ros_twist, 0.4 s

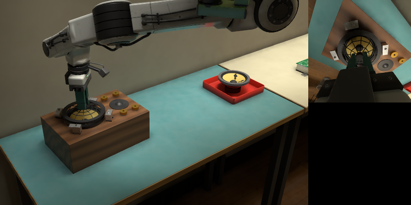R 879 -32 978, 0 0 -100, 19 -98 0, 22. Base. Camera 329 967 1650, 25 -82 -51, -96 -29 0

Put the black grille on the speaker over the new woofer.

twist: {linear: {x: -0.001, y: 0.000, z: -0.037}, angular: {x: 0.00, y: 0.00, z: 0.00}}
gripper: {position: 0.010}
cmd_vel: {linear: {x: 0.000, y: 0.000}, angular: {z: 0.000}}
